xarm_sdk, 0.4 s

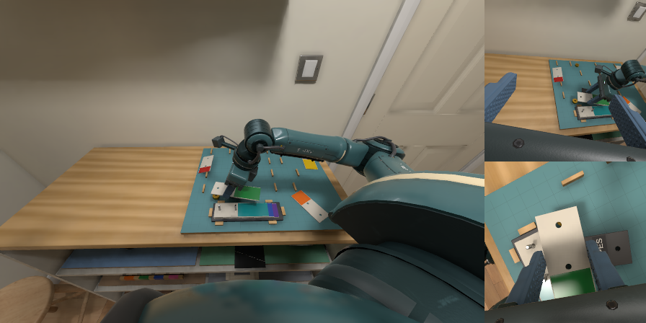R 409 -179 84, 27 26 -93, 73 -68 2, 49. L 344 134 422, 63 -66 -41, -72 -70 3, 110. Base. Head -31 40. Camera 102 -44 467, 66 -39 -64, -51 -86 0
right.set_servo_cartesian([408.5, -179.5, 83.9, 179.0, -22.0, 47.5])
right.set_gripper_position(376)
left.set_servo_cartesian([344.1, 133.6, 422.0, 175.6, -65.8, -41.9])
left.set_gripper_position(850)
base.move(0.0, 0.0, 0.0)
head.move(-30.8, 40.0)

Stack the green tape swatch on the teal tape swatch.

right.set_servo_cartesian([367.1, -164.2, 74.4, 179.7, -21.8, 60.4])
right.set_gripper_position(275)
left.set_servo_cartesian([344.3, 133.6, 421.9, 175.6, -65.8, -41.9])
head.move(-30.6, 40.0)
